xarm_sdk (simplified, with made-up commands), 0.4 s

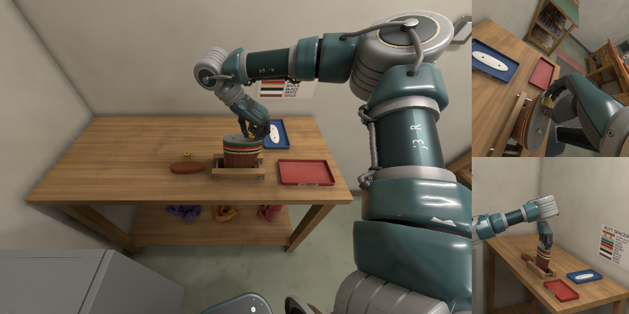R 521 -196 1000, 1 1 -100, -42 -91 -1, 17, tips 16 30 124, 24 63 125, 6 62 125, -10 43 56, -22 42 51. Base. Head -18 48. Camera 138 -18 1366, 63 -21 -75, -30 -95 1
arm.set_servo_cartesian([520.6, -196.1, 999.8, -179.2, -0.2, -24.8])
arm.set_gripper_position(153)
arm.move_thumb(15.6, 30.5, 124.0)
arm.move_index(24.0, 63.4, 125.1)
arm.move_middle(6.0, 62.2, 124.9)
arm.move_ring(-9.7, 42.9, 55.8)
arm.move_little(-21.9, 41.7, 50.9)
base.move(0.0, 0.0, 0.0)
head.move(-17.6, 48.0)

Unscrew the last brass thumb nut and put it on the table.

arm.set_servo_cartesian([520.6, -195.5, 999.5, -179.9, -1.1, 27.1])
arm.set_gripper_position(21)
arm.move_thumb(14.9, 42.8, 120.3)
arm.move_index(22.8, 57.3, 123.4)
arm.move_middle(6.0, 56.4, 122.9)
arm.move_ring(-9.8, 43.2, 55.7)
arm.move_little(-21.4, 41.0, 51.2)
base.move(0.0, 0.1, 0.0)
head.move(-17.5, 48.0)
